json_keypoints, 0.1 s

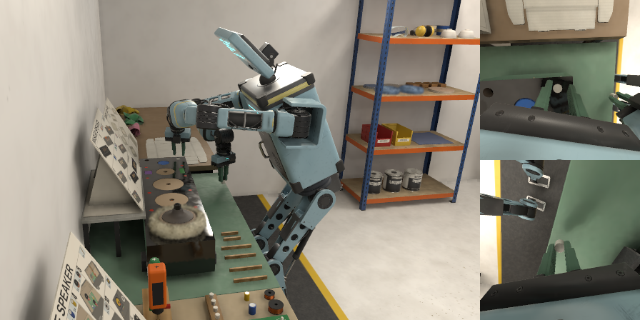R 268 -93 45, 0 -1 -100, 87 50 -1, 18. L 464 -166 159, -6 -25 -97, -96 26 -1, 30. Base. Camera 665 1783 835, -23 -91 -34, -97 23 3
{"right": {"points": [268.3, -92.3, 165.5, 251.7, -102.8, 45.6, 284.3, -84.0, 45.3]}, "left": {"points": [471.3, -135.3, 275.1, 440.2, -159.2, 159.0, 488.4, -172.4, 159.6]}, "base": [0.0, 0.0, 0.000]}

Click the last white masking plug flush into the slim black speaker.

{"right": {"points": [267.8, -91.9, 165.2, 258.9, -98.0, 45.3, 276.2, -88.0, 45.1]}, "left": {"points": [471.3, -127.2, 279.3, 440.8, -151.2, 163.0, 489.1, -164.2, 163.8]}, "base": [-0.2, 0.1, 0.000]}
